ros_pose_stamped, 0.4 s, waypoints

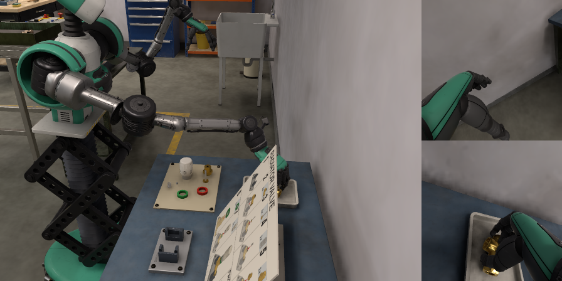R 723 -235 30, 0 0 -100, 87 -49 0, 26, tips 15 18 125, 15 75 125, 6 43 74, -10 40 66, -21 39 60. L 420 423 299, 0 0 -100, -100 0 0, 96, tips 15 12 123, 21 -106 124, 4 -106 125, -13 -107 122, -28 -104 102. Base. Camera 591 -1225 726, -7 87 -48, 100 7 0
right_pose: {position: {x: 0.7234, y: -0.2349, z: 0.0297}, orientation: {x: -0.864, y: -0.504, z: -0.002, w: 0.001}}
right_gripper: {position: 0.0261}
right_thumb: {thumb_x: 0.0151, thumb_y: 0.0182, thumb_z: 0.1247}
right_index: {index_x: 0.0150, index_y: 0.0751, index_z: 0.1253}
right_middle: {middle_x: 0.0058, middle_y: 0.0434, middle_z: 0.0740}
right_ring: {ring_x: -0.0097, ring_y: 0.0405, ring_z: 0.0663}
right_little: {little_x: -0.0214, little_y: 0.0390, little_z: 0.0600}
left_pose: {position: {x: 0.4199, y: 0.4234, z: 0.2988}, orientation: {x: 0.707, y: -0.707, z: 0.000, w: 0.000}}
left_gripper: {position: 0.0960}
left_thumb: {thumb_x: 0.0151, thumb_y: 0.0120, thumb_z: 0.1231}
left_index: {index_x: 0.0211, index_y: -0.1056, index_z: 0.1242}
left_middle: {middle_x: 0.0040, middle_y: -0.1062, middle_z: 0.1253}
left_ring: {ring_x: -0.0126, ring_y: -0.1069, ring_z: 0.1215}
left_little: {little_x: -0.0281, little_y: -0.1044, little_z: 0.1022}
base: {forward: 0.0000, left: 0.0000, turn_left: 0.000}

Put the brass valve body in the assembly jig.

right_pose: {position: {x: 0.7238, y: -0.2346, z: 0.0247}, orientation: {x: -0.864, y: -0.504, z: -0.003, w: 0.001}}
right_gripper: {position: 0.0253}
right_thumb: {thumb_x: 0.0148, thumb_y: 0.0196, thumb_z: 0.1247}
right_index: {index_x: 0.0148, index_y: 0.0737, index_z: 0.1253}
right_middle: {middle_x: 0.0057, middle_y: 0.0435, middle_z: 0.0740}
right_ring: {ring_x: -0.0097, ring_y: 0.0406, ring_z: 0.0663}
right_little: {little_x: -0.0212, little_y: 0.0390, little_z: 0.0601}
left_pose: {position: {x: 0.4199, y: 0.4235, z: 0.2988}, orientation: {x: 0.707, y: -0.707, z: 0.000, w: 0.000}}
base: {forward: -0.0002, left: -0.0002, turn_left: 0.000}
